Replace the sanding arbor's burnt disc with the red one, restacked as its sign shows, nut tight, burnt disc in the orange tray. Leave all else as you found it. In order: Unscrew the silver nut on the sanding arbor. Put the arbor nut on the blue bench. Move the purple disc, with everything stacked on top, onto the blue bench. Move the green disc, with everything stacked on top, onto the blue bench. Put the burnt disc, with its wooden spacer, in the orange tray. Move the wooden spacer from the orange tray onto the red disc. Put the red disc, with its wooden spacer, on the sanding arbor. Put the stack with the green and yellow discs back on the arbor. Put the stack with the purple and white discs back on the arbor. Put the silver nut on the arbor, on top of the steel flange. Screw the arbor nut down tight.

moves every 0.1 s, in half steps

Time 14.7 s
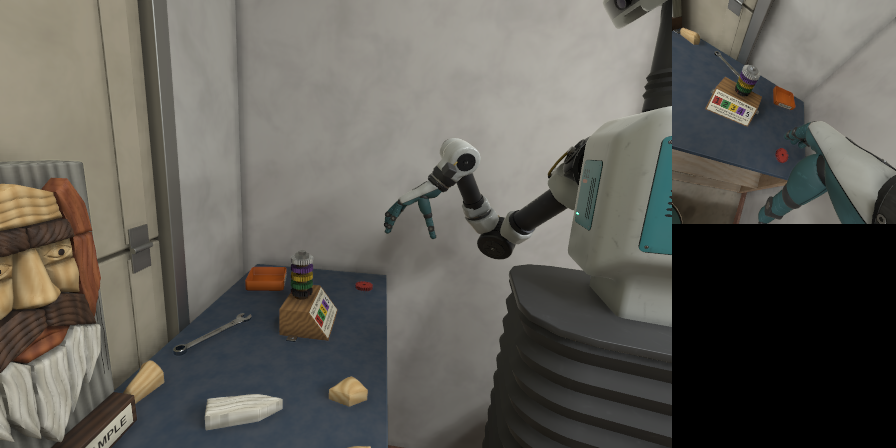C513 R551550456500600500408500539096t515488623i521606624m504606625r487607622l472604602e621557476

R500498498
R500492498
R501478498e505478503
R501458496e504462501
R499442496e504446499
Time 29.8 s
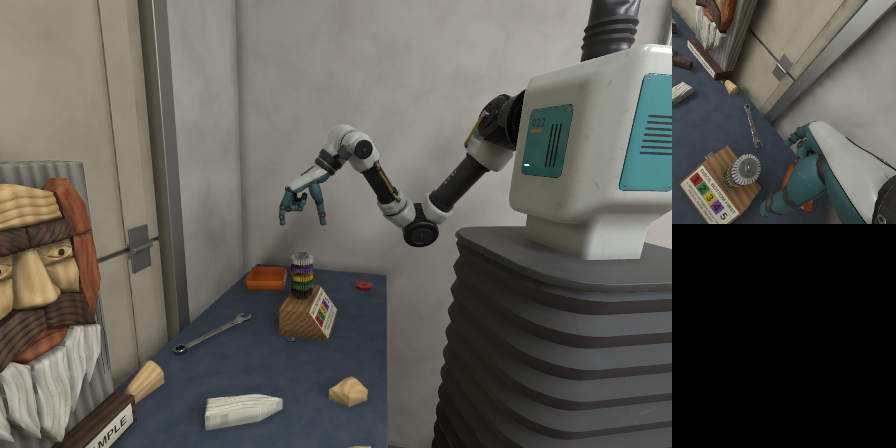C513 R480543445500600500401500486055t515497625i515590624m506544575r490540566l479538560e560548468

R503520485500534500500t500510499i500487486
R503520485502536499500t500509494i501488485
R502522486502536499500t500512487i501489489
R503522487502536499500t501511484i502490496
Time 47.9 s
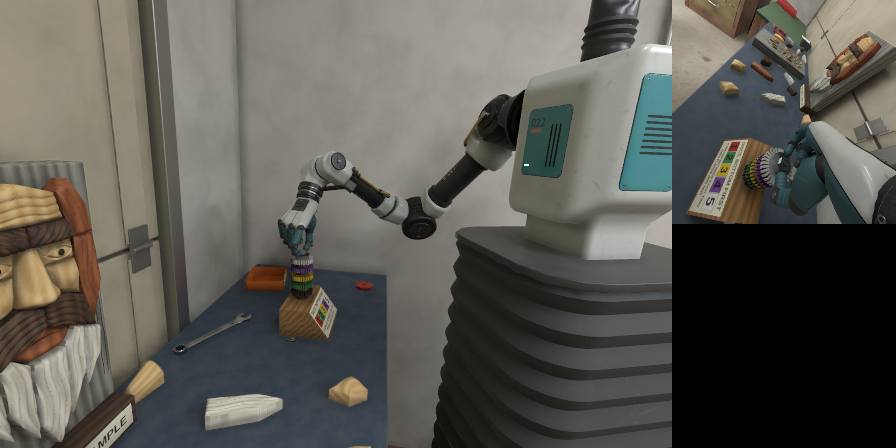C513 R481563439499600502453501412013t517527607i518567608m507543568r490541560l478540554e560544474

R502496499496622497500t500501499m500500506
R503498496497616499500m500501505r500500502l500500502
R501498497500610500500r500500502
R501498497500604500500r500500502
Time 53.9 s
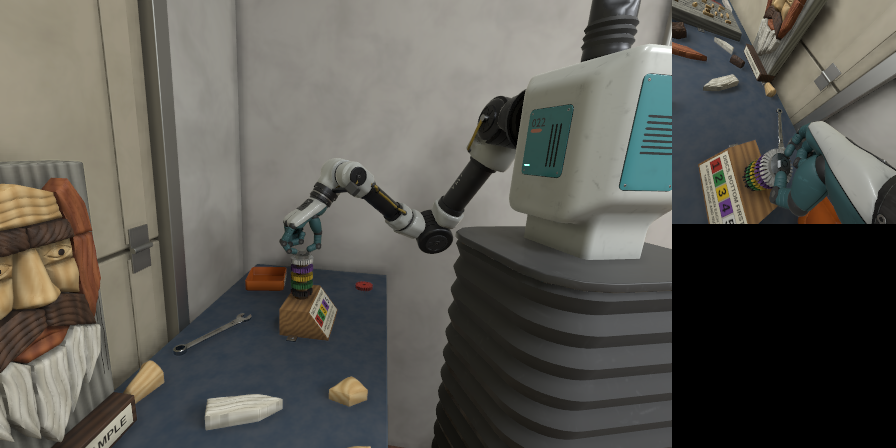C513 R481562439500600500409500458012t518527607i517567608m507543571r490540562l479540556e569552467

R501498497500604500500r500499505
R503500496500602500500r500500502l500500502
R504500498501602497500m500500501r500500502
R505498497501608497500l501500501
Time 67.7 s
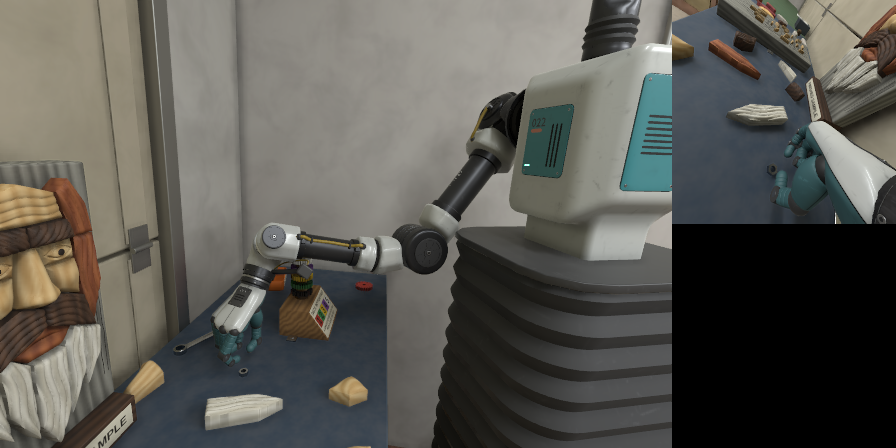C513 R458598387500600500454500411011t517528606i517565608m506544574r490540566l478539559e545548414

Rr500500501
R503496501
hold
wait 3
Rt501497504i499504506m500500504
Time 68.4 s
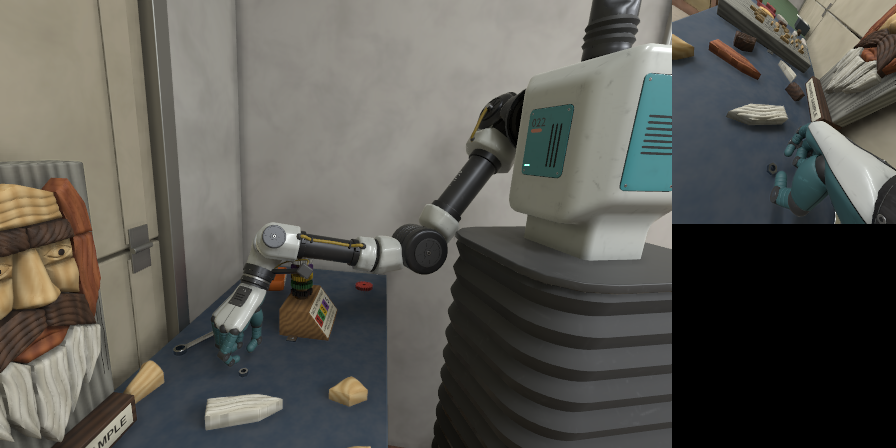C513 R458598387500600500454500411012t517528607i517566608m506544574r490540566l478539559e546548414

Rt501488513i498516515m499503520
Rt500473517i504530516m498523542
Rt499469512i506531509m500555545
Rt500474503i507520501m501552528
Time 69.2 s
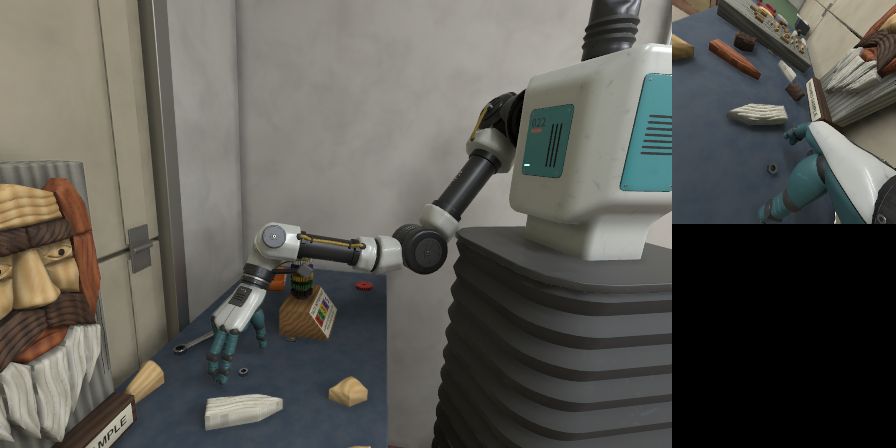C513 R458598387500600500454500411096t516489623i524605624m506605626r490540566l478539559e546548414

hold
R504494498t500508502i500494502m500496500
R504478498500502500500t500516501i500484501m500488499
R503456501t500513501i500485501m500489500
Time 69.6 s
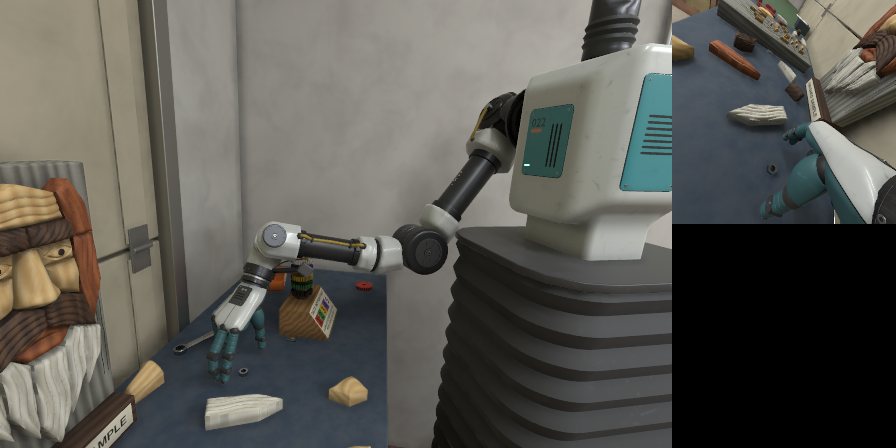C513 R458597387500600500453500412088t515496625i524598626m506601625r490540566l478539559e546548414

R505428506500504500500t500510500i500490500m500488500
R509408513502506499500t500502500i500501500m500497500r500500499
R514396524502506499500t500508500i500498500m500495500r500501498l501500499
R517390534500506500500t500501500i500501500m500499500r500501500l501500500
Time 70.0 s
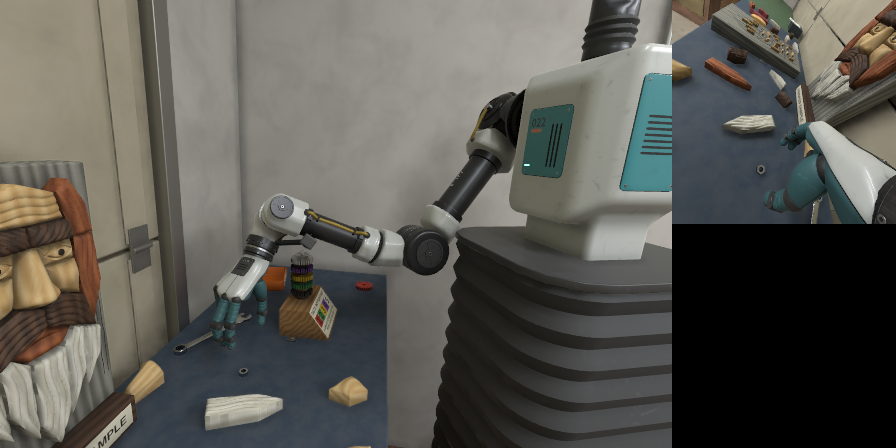C513 R460581390500600500450500413070t515505625i524590626m506591625r490540566l479539559e546548414

R523396549500506500500t500506500i500497500m500496500r500500499
R529404562500508500500t500499500m500497500r500500501l500500501
R536416576502508499500t500503500i500499500m500498500
R540428583499506498500t500498500i500499500m500499500
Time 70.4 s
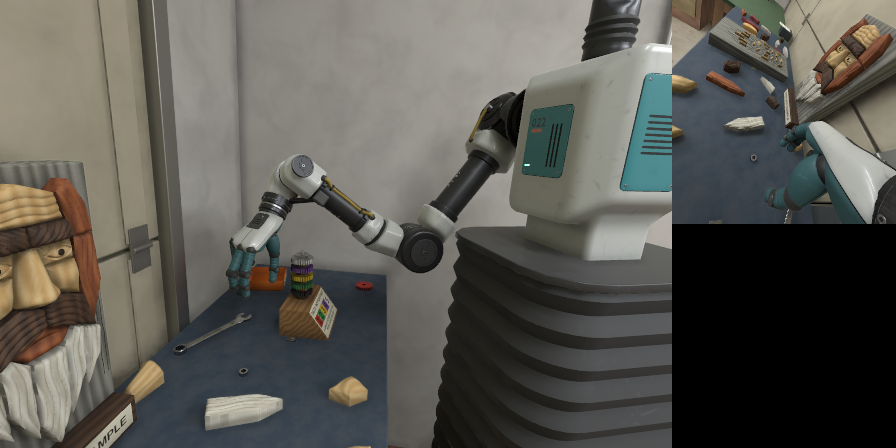C513 R465563401499600501446500416064t515508625i524588626m506588625r490540566l479539560e546550422

R544440590499506498500t500504500m500498500
R544452596499506498500t500498500m500499500
R547466602500508500500
R548478603500508500500
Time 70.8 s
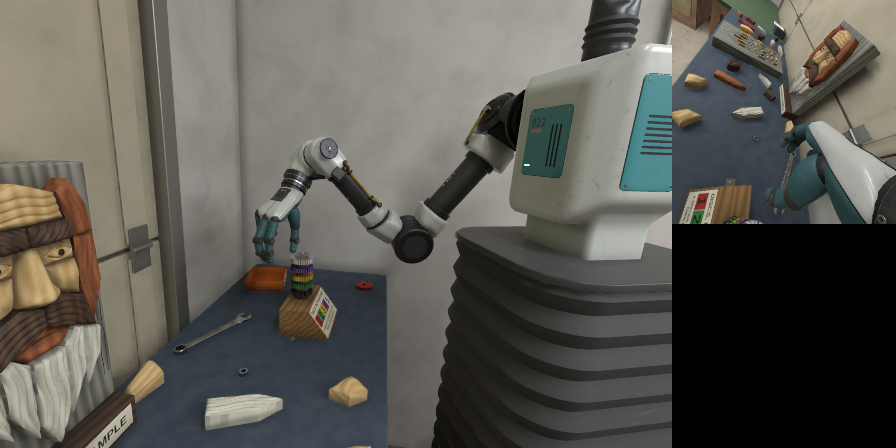C513 R473553420500600500442500418063t515508625i524587626m506587625r490540566l479539560e549550446

R546492595500506500500
R542502582499504498500
R528516555499504498500
R518528531
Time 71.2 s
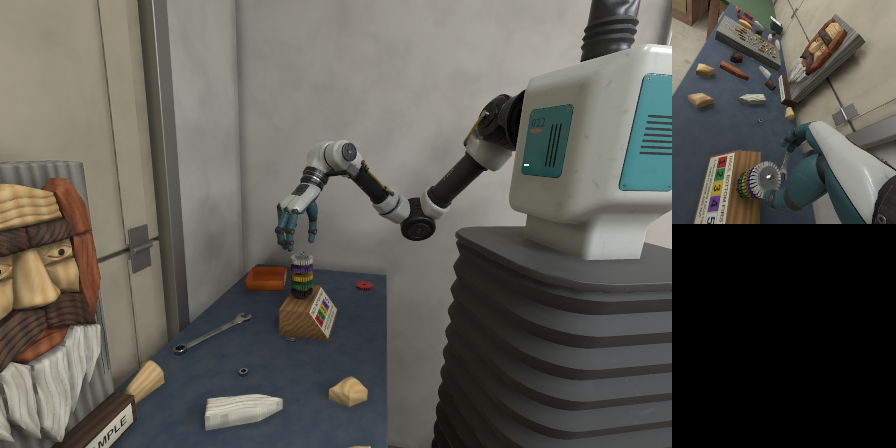C513 R481554437500600500439500420064t515507625i524587626m506587625r490540566l479539560e560544475

R507548510
R503562501
R499562498
R500548500
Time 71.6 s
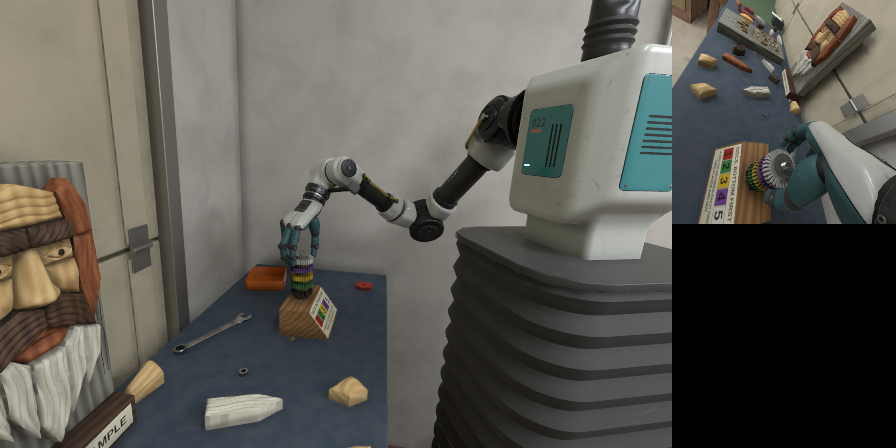C513 R482565439500600500439500421064t515507625i524587626m506587625r490540566l479539560e566546475

R500526500
hold
R501498497
hold
hold
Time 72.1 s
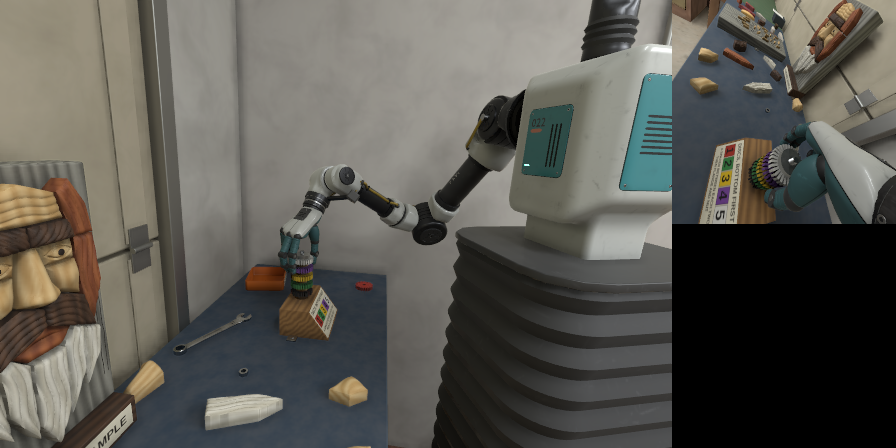C513 R482568439500600500439500421064t515507625i524587626m506587625r490540566l479539560e567548474

hold
hold
hold
R500498496
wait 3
Rt500503500i500497500m500495500
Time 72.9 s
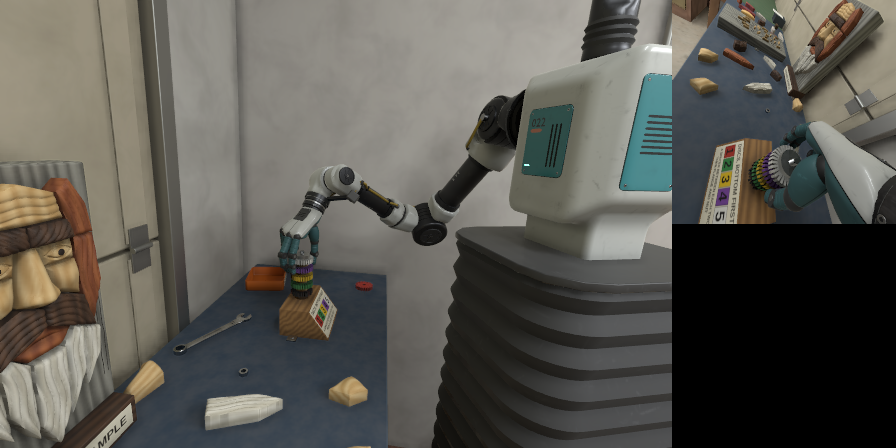C513 R481568439500600500439500421064t515507625i524587626m506587625r490540566l479539560e567548473

Rt500510500i500490500m500489500
Ri500489500m500495500
Rt500503500i500496500m500495500
Rt500499500m500498500
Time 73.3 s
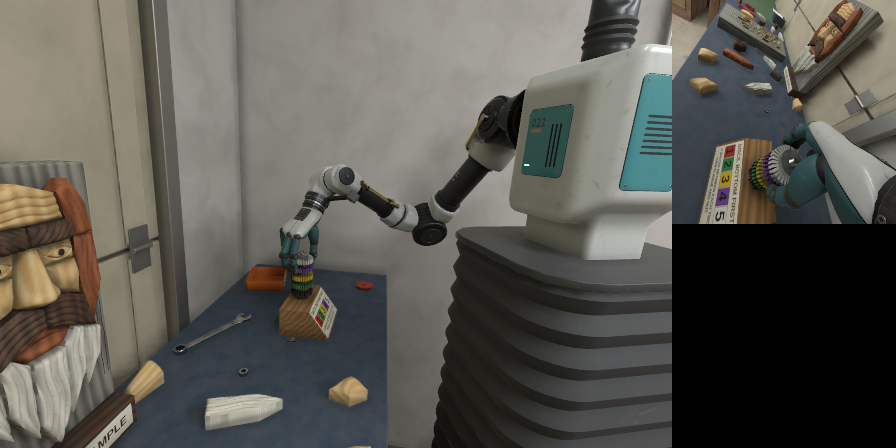C513 R481568439500600500439500421051t515513625i524579626m506580626r490540566l479539560e567548473

Rt500504499i500498499m500496499r500500498l500500499
R502496499t500509499i500496499m500496499r500500497l501500497
R502486499
R501472497t500509499i500495500m500495499r500500497l501501497
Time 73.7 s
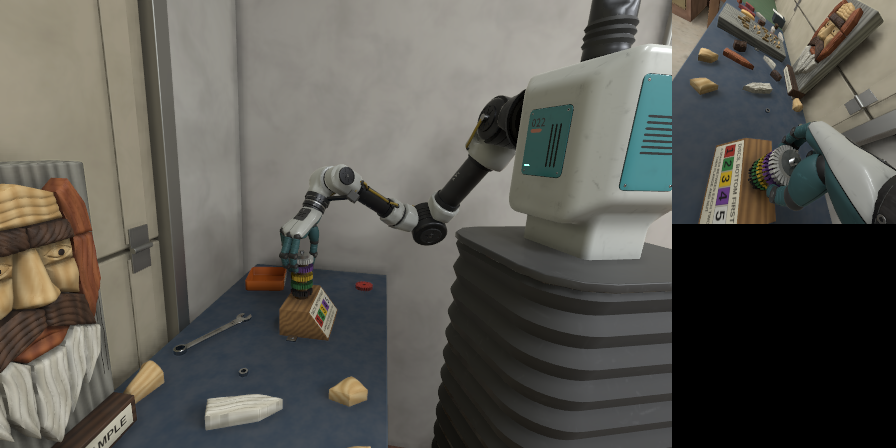C513 R482568439500600500439500421049t515513624i524578625m506578625r490540564l479539557e567548474

R501454497m500494499r500500497l501500497
R499442498t501509499l500500498
R499438498r500500497l500500498
R501444497
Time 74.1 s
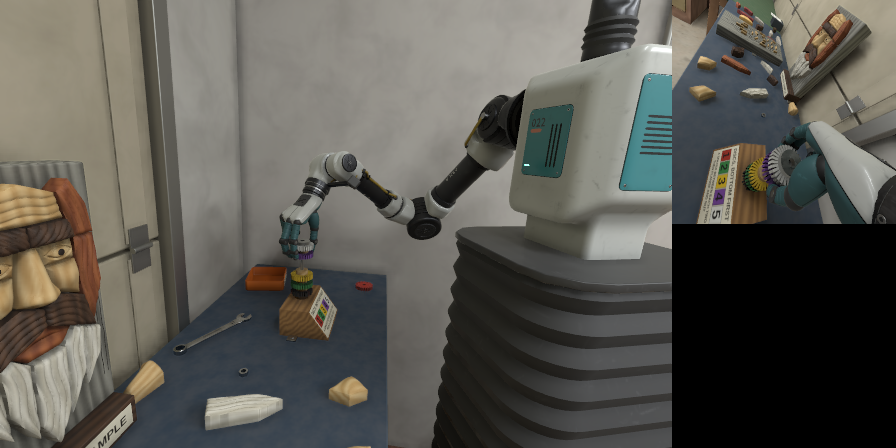C513 R481558439500600500439500421049t515513624i524578626m506578625r490540560l479539554e564544477

R502462499m500495499r500501497l500501498
hold
R501494497
Rr500501498l500501499
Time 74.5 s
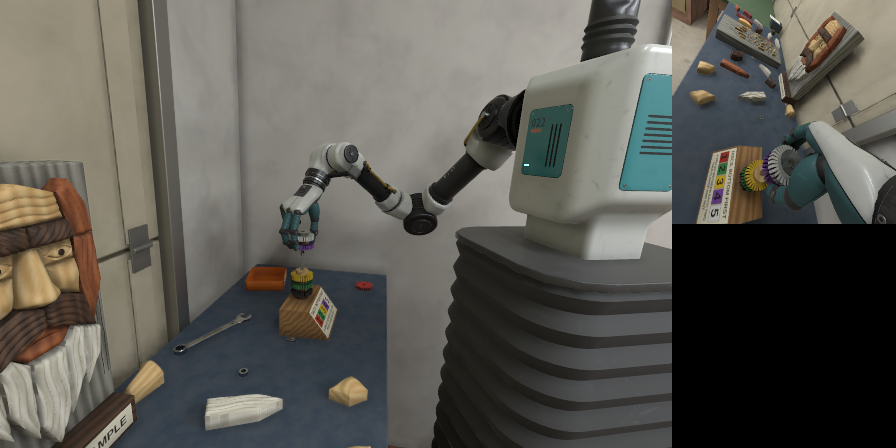C513 R481554439500600500439500421049t515513624i524578626m506578625r490541558l479540553e562542478

hold
R496494493
R486484482r499501499l500501499
R472482467
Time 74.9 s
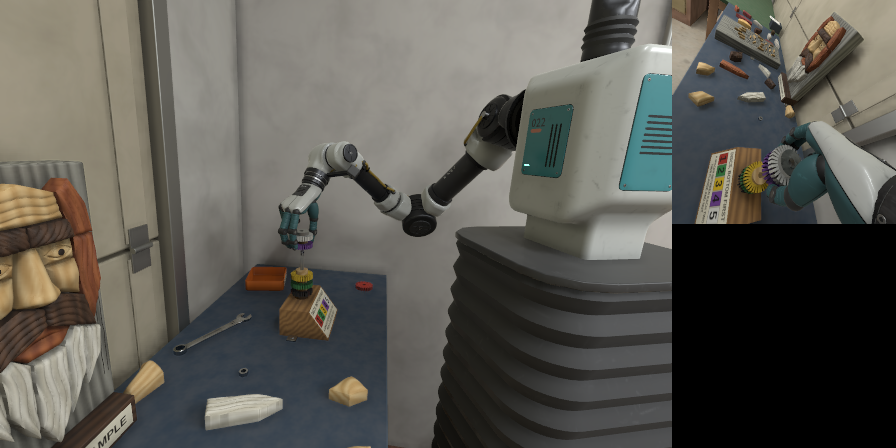C513 R480553438500600500439500421049t515513624i524577626m506578625r490542556l478541551e560543476

R453490448
R440504434
R433520426
R437534429
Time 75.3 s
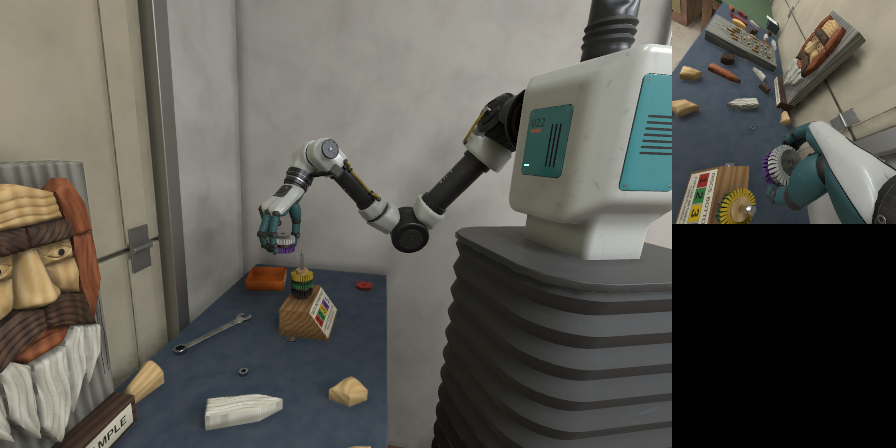C513 R469554427501600500439500421049t515513624i524577626m506578625r489542556l478542551e548548452

R442548435
R448558441
R453568448
R459578454
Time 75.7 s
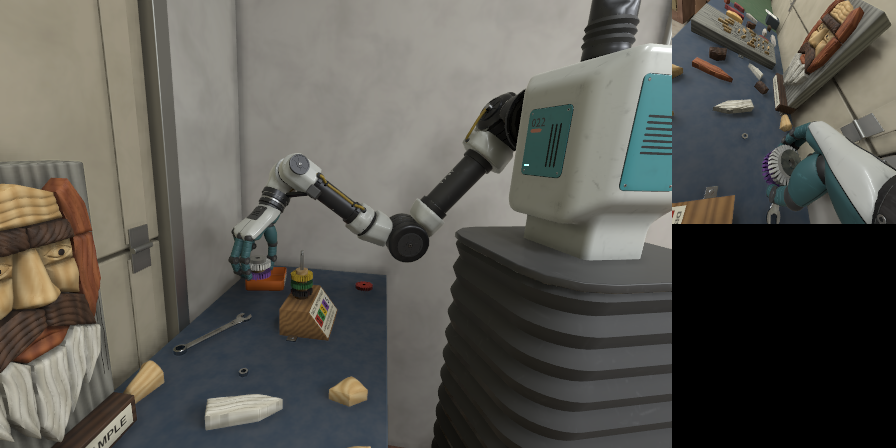C513 R458566415501600500439500421049t515513624i524578626m506578625r489542556l478542551e543548434

R465586462
R471592470501502502500
R479596477
R486594485
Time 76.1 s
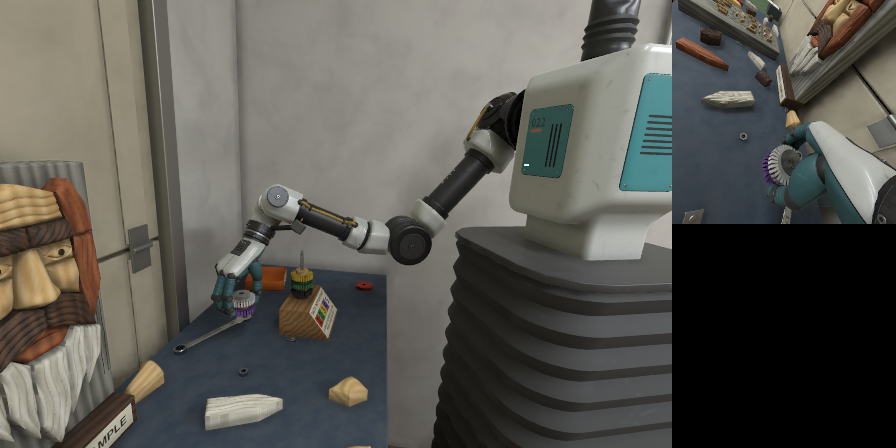C513 R452583408501600500439501421049t515513624i524578626m506578625r489542556l478542551e542547427

R493592490
R496576497
R500556500
R502536499
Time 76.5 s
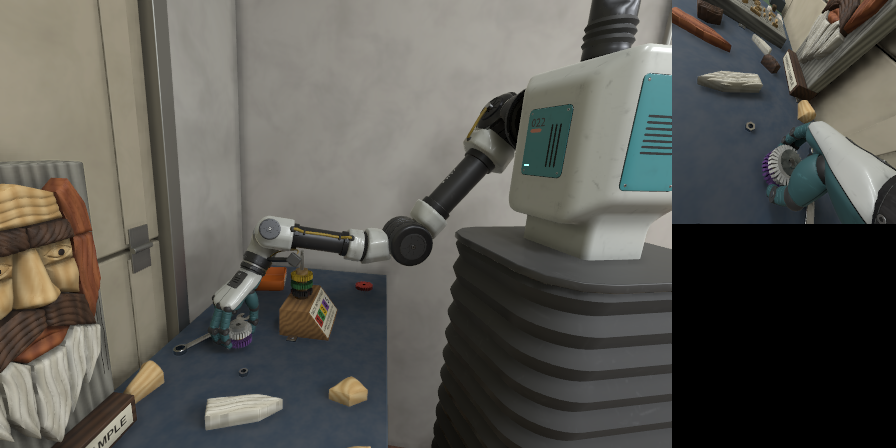C513 R450600407501600500439501421049t515513624i524578626m506578625r489542556l478542551e542547426

R502522499
R504512498
hold
hold
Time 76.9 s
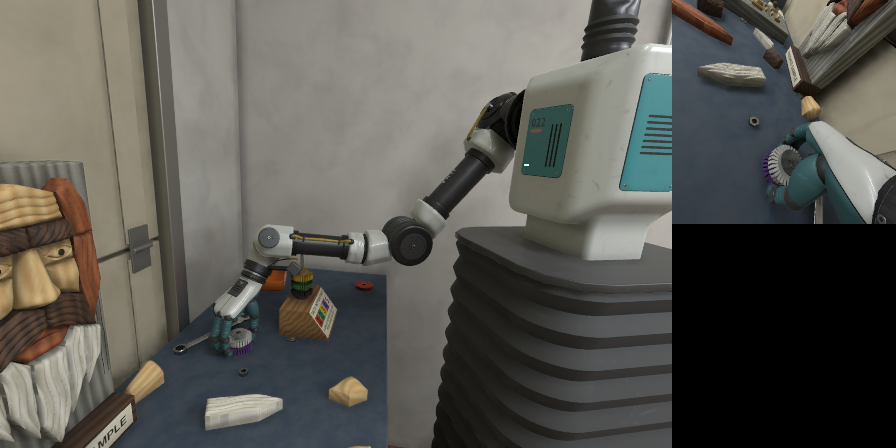C513 R450603407500600500439500421049t515513624i524578626m506578625r489542556l478542551e542547426

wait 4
R503496501
hold
hold
hold
Rt500505500i499497500m500497500
R501496497500498500500t500501500i500499500m500499500
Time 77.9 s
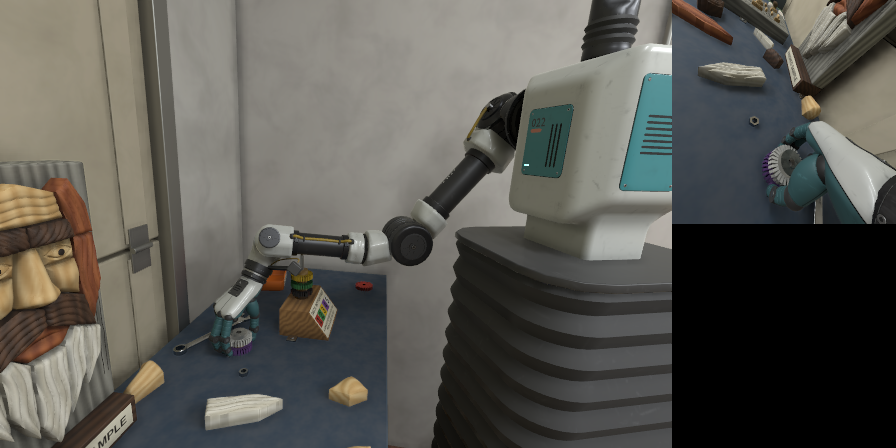C513 R451603407500600500439500421049t515513624i524578626m506578625r489542556l478542551e542547426

Rt500498500i500502500m500502500
R502494499t500496500i500504500m500504500
R504480498t500493500i500510500m500509500r500499502l500499501
R504464498t500495500i500508500r500499504l501498503
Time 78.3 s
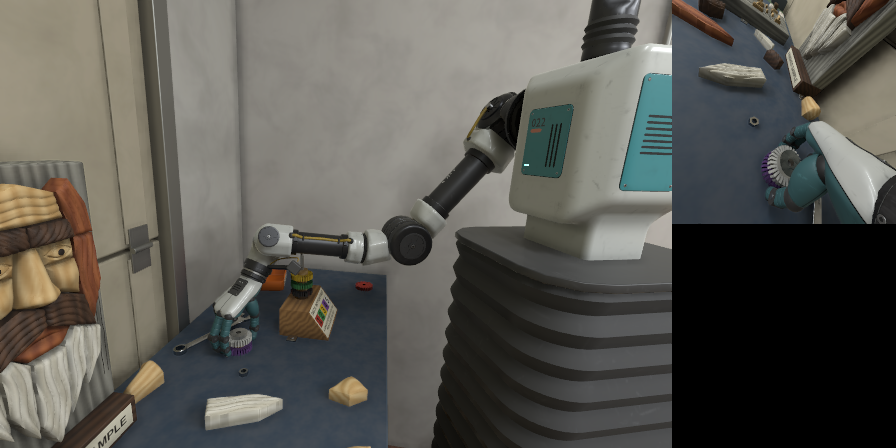C513 R451602407501600500439500421058t515509625i524583626m506582626r489542556l478542551e542547426

R504448498t500498500i500504500l501498506
R504442498r500499506l500500504
R503430501l500500502
R503422501500496500500r500499505l500500502
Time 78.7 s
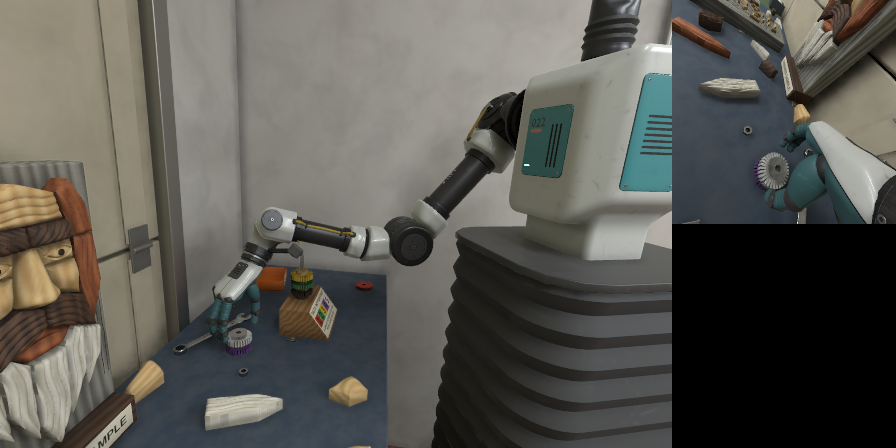C513 R451592407500600500439500421065t515507625i524587626m506587626r490540563l478540556e542547426

R507406505500492500500r500500502
R514394511500488500500r500500502
R524388521500488500500l501500501
R533392530500488500500
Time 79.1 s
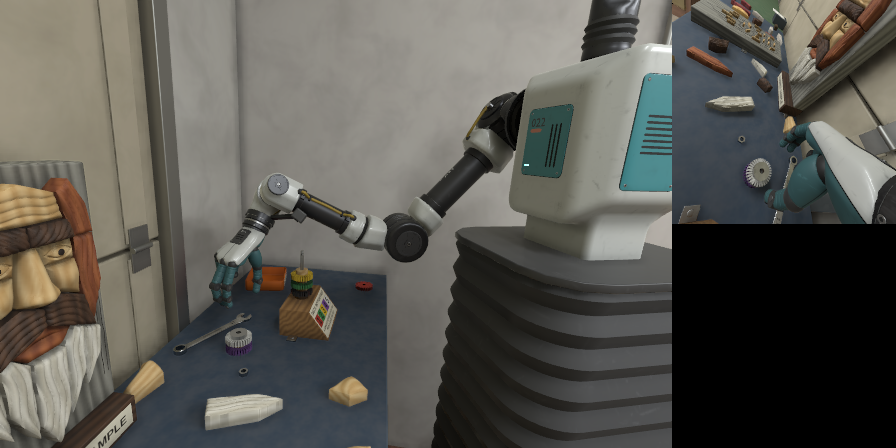C513 R453572409500600500445500417065t515507625i524587626m506587626r490540566l478540558e540546429

R544404543502488499500l501500501
R555414555502486499500
R567436565499486498500l500499501
R573454573499488498500
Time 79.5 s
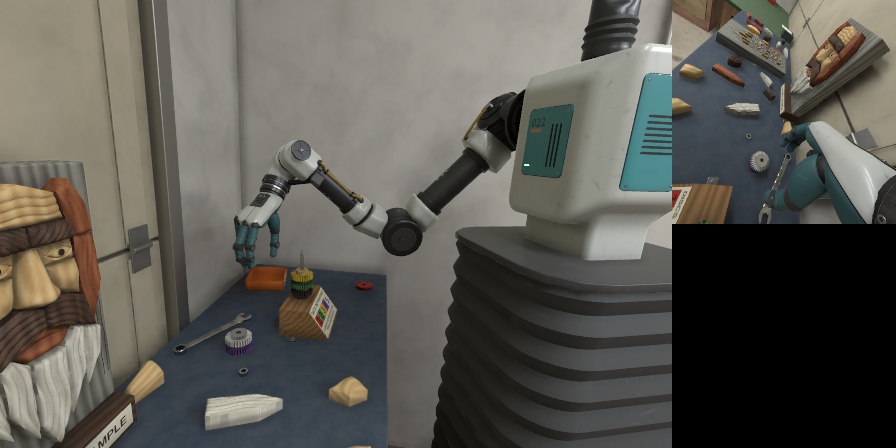C513 R463556420499600501452500412065t515507625i524587626m506587626r490540566l479540559e541546442

R577474577499488498500
R577488576499488498500
R569502566499490498500
R555510551499492498500
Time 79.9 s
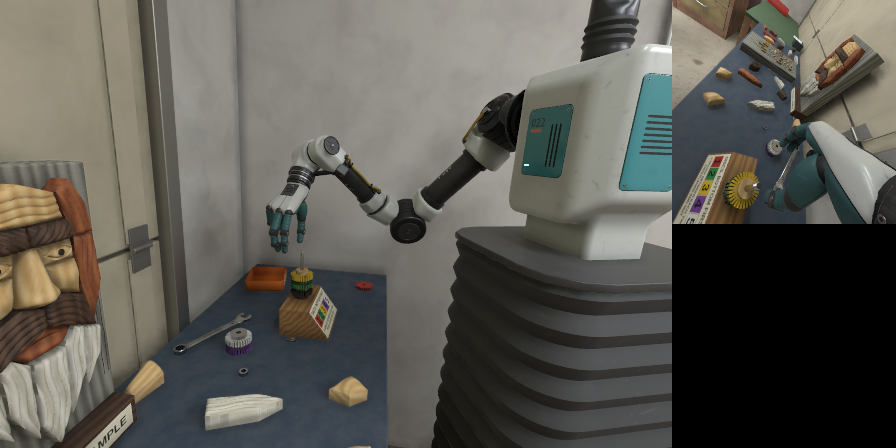C513 R477553435499600501459500409065t515507625i524587626m506587626r490540566l478539559e552544468

R535524529
R518538513
R505556502
R500570500500498500500
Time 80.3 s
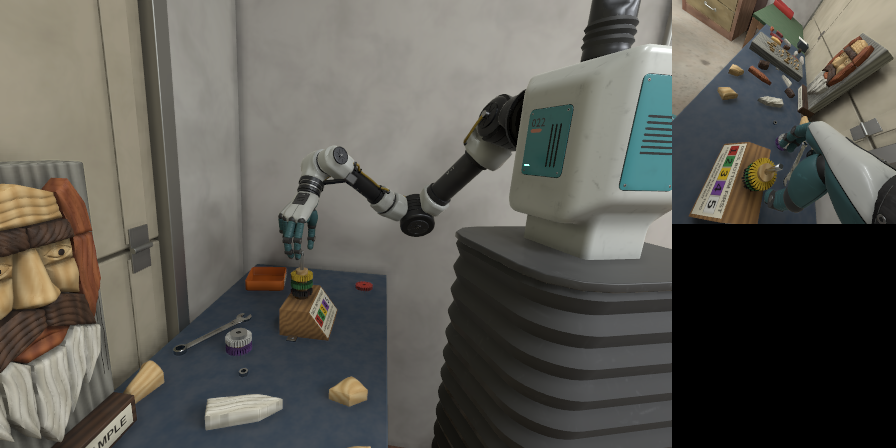C513 R482560439500600500461500408065t515507625i524587626m506587626r490540566l478539559e560543476

R499578498
R502576499
R502562499
R502546499
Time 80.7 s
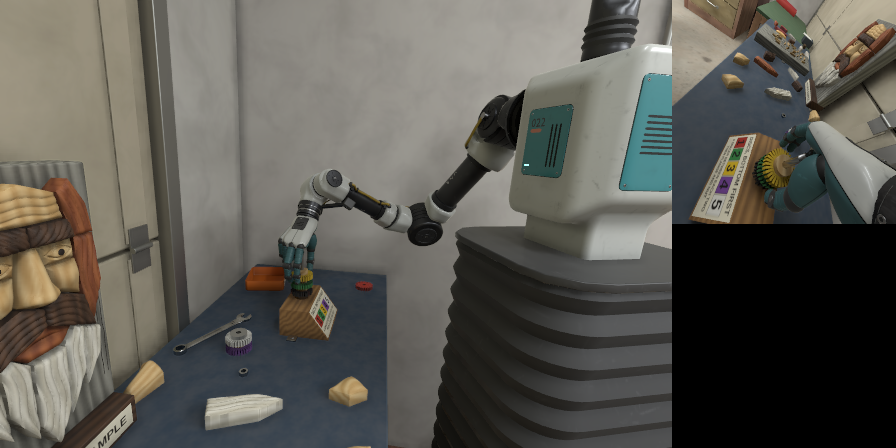C513 R482575439500600500462500408065t515507625i524587626m506587626r490540566l478539559e564548471

R501524497
hold
hold
hold
Rt500511500i500490500m500489500
